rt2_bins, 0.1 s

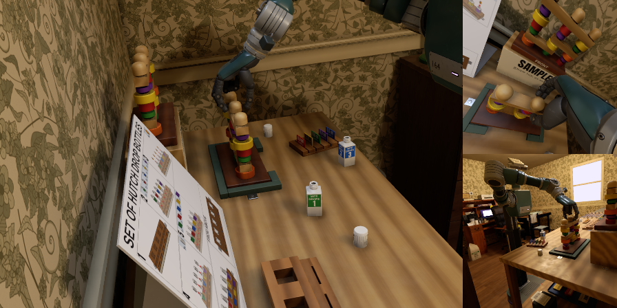R 586 -107 180, 1 1 -100, 98 -20 1, 40, tips 15 19 124, 24 74 125, 6 74 125, -10 40 63, -21 39 59. Base. Camera 712 920 572, -9 -89 -45, -98 15 -10

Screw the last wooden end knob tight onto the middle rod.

0 128 128 128 128 128 161 147 128 128 128 128 128 128 128 128 128 128 128 129 128 128 129 128 128 128
